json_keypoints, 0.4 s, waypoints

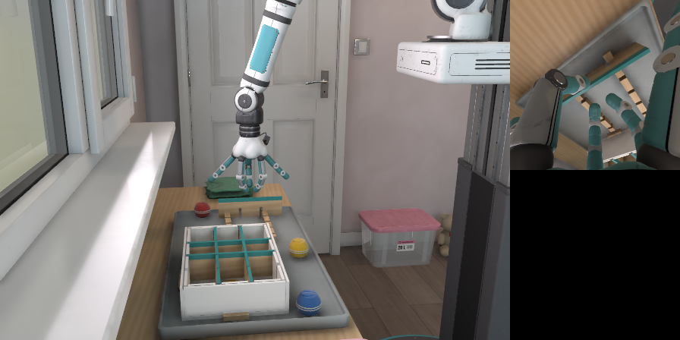R 555 -147 835, 0 0 -100, -13 99 0, 33, tips 0 -24 146, 112 -36 130, 15 19 146, -15 20 146, -113 -36 129. Base. Camera 512 1178 1256, 2 -96 -27, -100 -2 -1
{"arm": {"points": [555.1, -147.8, 955.1, 558.3, -173.4, 835.0, 551.7, -121.1, 835.2], "thumb": [0.0, -24.5, 146.3], "index": [112.3, -36.4, 129.7], "middle": [14.5, 19.2, 146.4], "ring": [-14.6, 19.7, 146.1], "little": [-112.8, -36.3, 129.4]}, "base": [0.0, 0.0, 0.000]}

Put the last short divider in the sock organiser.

{"arm": {"points": [555.1, -146.2, 940.4, 558.0, -168.6, 820.3, 552.2, -123.0, 820.5], "thumb": [0.0, -20.5, 146.3], "index": [113.4, -36.7, 129.0], "middle": [11.5, 16.2, 146.4], "ring": [-12.6, 16.7, 146.1], "little": [-112.7, -36.2, 129.5]}, "base": [-0.1, 0.0, 0.000]}
